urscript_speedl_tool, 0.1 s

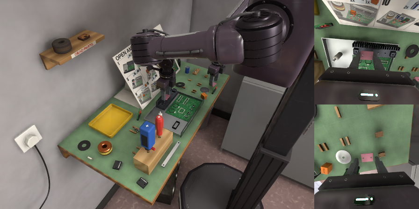R 319 779 1010, 0 100 0, 64 0 77, 49. L 39 737 841, 1 100 0, 51 0 86, 37. Base. Camera 804, 0 69 72, 100 1 0

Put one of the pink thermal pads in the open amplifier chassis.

speedl(in_tool([0.000, 0.000, 0.000, 0.00, 0.00, 0.00]), a=5) # right
rq_move(141) # right
speedl(in_tool([0.000, -0.003, 0.050, 0.00, 0.00, 0.00]), a=5) # left
rq_move(180) # left
set_base([0.000, 0.000, 0.00])
